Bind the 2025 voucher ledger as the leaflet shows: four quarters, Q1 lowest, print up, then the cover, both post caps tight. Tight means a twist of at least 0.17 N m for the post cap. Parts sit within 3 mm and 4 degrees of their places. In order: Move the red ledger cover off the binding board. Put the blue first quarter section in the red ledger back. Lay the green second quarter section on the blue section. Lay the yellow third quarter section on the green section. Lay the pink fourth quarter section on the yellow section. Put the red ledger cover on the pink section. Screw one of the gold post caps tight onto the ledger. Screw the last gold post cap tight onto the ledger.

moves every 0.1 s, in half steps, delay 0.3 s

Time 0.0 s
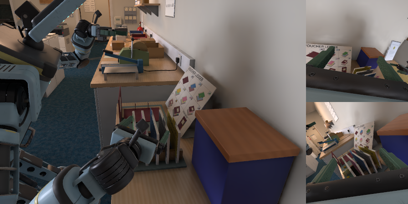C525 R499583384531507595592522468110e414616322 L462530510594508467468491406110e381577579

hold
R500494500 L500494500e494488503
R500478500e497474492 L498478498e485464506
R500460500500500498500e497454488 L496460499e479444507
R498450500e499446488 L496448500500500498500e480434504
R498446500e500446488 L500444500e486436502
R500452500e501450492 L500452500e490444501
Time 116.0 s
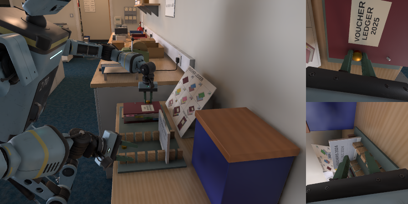C525 R485623402575549544469585458040e403566319 L493636540500600502401499515023e427564576

L498502496500610504500
L498502496500612504500
L498502496500612504500
L498502496500604502500
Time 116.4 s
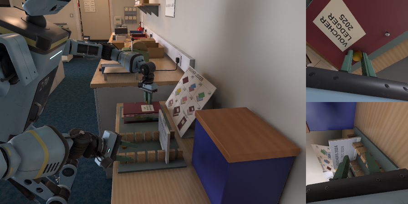C525 R484623402575549544469585458040e403566319 L493636540500600501442499582023e427563576

L498502498500572502500
L498502498500538502500
L498502498500522502500
L498502498500518502500
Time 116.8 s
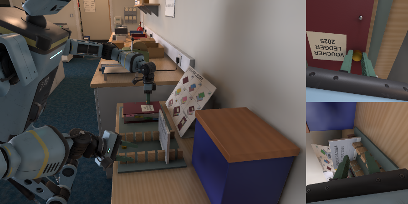C525 R485623402575549544469585458040e403566319 L493636540500600501516499599023e428562576

L498502498500518502500
L498502498500514502511
L498502498502490502500e504494498
L498502498502458502500
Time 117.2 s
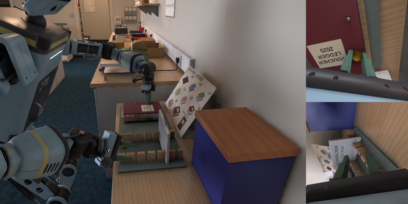C525 R485623402575549544469585458040e403566319 L493636540500600501532499595023e428562576

L500502500500424500500
L502502502500400500500
L502502502502392500500
L500502500502390498500
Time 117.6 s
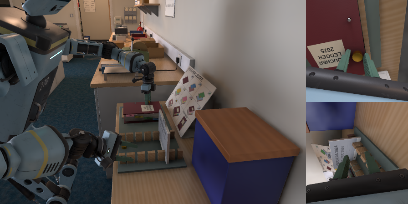C525 R484623402575549544469585458040e403566319 L492636539499600502516499599034e428562576

L502502500502390498500
L502502504502390500500
L502502502500390500500
L500502500500392498500e498502502
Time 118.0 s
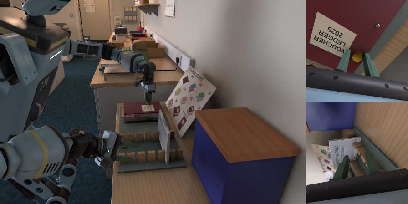C525 R484623402575549544469585458040e403566319 L492636539499600502440498580034e427564575

L500502502502390498500
R500500500 L500502502502390500500
L500502502500390500500
L500502502502390500500
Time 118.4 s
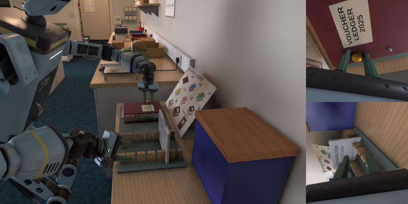C525 R484623402575549544469585458040e403566319 L493636539499600501401499512033e427564576

L500502502502390500500
L500502500502390500500
L500502502500392500500
L502502500500392498500
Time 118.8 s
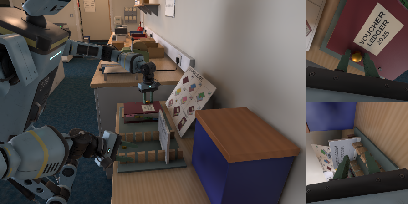C525 R484623402575549544469585458040e403566319 L493636539499600501424500435034e427566575

L500502500502390498500e500502500
L500502500502390500500
L502502502502390500500
L502502500502390500500
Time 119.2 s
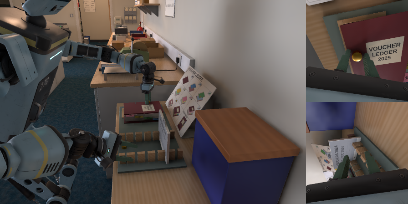C525 R484623402575549544469585458040e403565319 L493636540499600501495501400034e426568575

L502502500502390498500
L500502502502390498500
L500502502502392500500
L500502502500394500500
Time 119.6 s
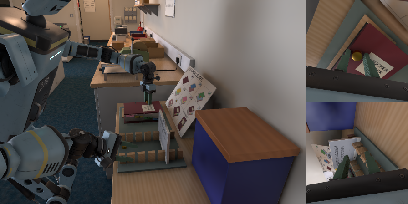C525 R484623402575549544469585458040e403566319 L493636539499600501570502428034e426570575

L500502502500412500500
L500502502500438500500
L500502502502466500500
hold
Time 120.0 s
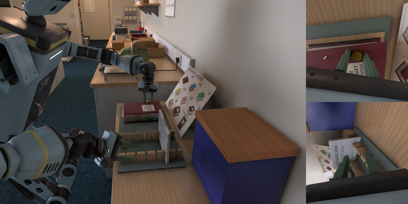C525 R484623402575549544469585458040e403566319 L493636539499600501600501499034e425572575

hold
hold
L500502500500524502466
L500502500498550502500
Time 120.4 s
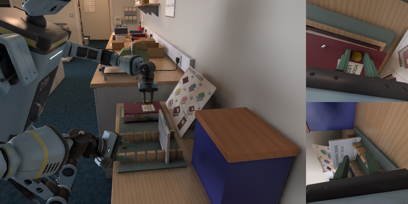C525 R484623402575549544469585458040e403566319 L493636540499600502598500520034e425573574

L500502498498576502500
L500502498500598500500
L500502498500610502500e504484503
L500502498500612502500
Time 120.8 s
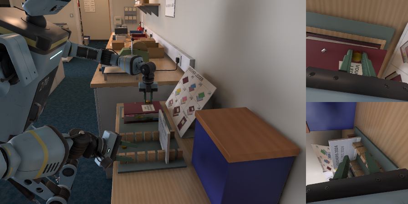C525 R484623402575549544469585458040e403566319 L493636540499600501600501496024e425572574

L500502498500610502500
L500502498500604502500
L500502498500580502500
L498502498500554502500
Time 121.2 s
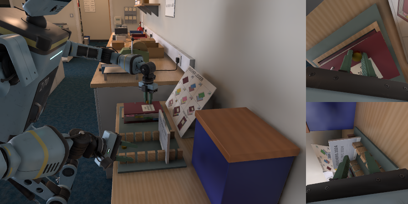C525 R484623402575549544469585458040e403566319 L493636540500600502567501425023e426569575

L498502498500540502500
L500502498500538502500
L500502498500536502500
L500502498500540502500
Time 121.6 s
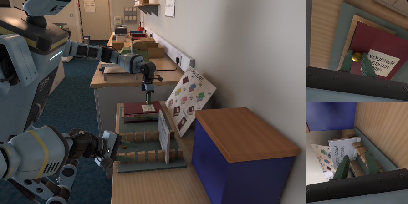C525 R484623402575549544469585458040e403566319 L493636540500600501520501402023e426568576

L498502498500566502500
L498502498500590502500
L498502498500578502500
L500502500500552502500
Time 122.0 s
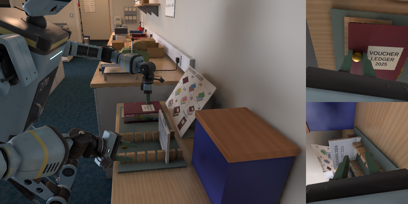C525 R484623402575549544469585458040e403566319 L493636540500600501489501401023e426568576

L500502500500540502500
L500502500502536502500
L500502500502536502500
L500502500500542502500
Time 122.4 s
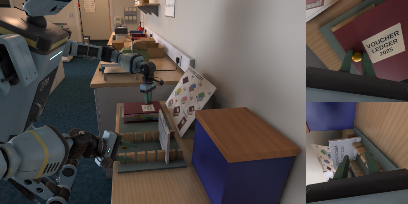C525 R484623402575549544469585458040e403566319 L493636540499600501442500419023e426567576

L500502500500568502500e502488500
L500502500500590500500
L500502500500576500500
L500502500500552502500
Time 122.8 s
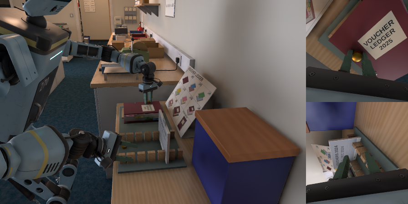C525 R484623402575549544469585458040e403566319 L493636540499600501420500440023e427566576

L500502500500540502500
L500502500500538502500
L500502500500536502500
L500502500500536502500
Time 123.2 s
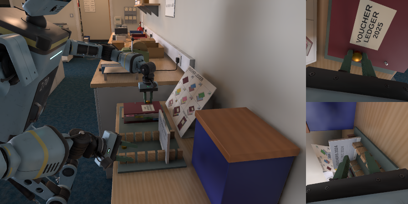C525 R484623402575549544469585458040e403566319 L493636540499600501401500486023e427565576

L500502500500538502500
L500500500500498500500
hold
hold
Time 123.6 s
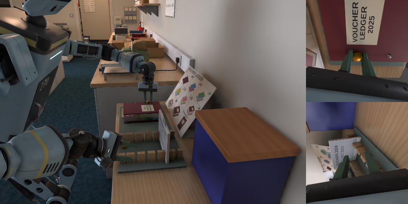C525 R484623402575549544469585458040e403566319 L493636540500600501401499513023e427564576

hold
hold
L500500500500520500500
L500500500500544500500
L500500500500568500500
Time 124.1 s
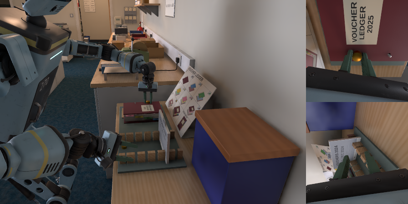C525 R484623402575549544469585458040e403566319 L493636540500600501400500509023e427565576

L500500500500586500500
L500500500500594500500
L502500500500592500500
L502500500500570500500
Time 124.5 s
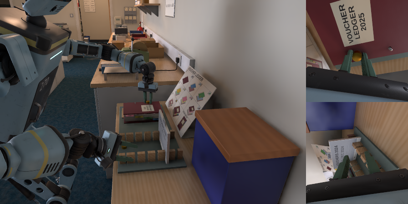C525 R484623402575549544469585458040e403566319 L493636540500600501411499545023e427564576

L502500500500546500500
L502500500500534500500
L502500500500532500500
L502500500500532500500
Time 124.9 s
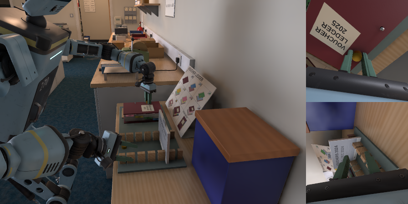C525 R484623402575549544469585458040e403566319 L493636540500600501451499587023e427563576

L502500500500532500500
L502500500500532500500
L502500500500532500500
L502500500500532500500
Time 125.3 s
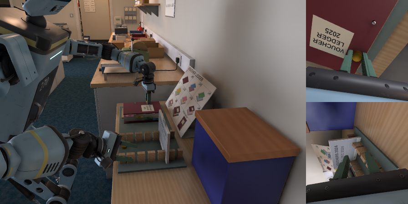C525 R484623402575549544469585458040e403566319 L493636540500600501473499596023e427563576

L502500500500532500500
L502500500500532500500
L502500498500534500500
L502500498500540500500
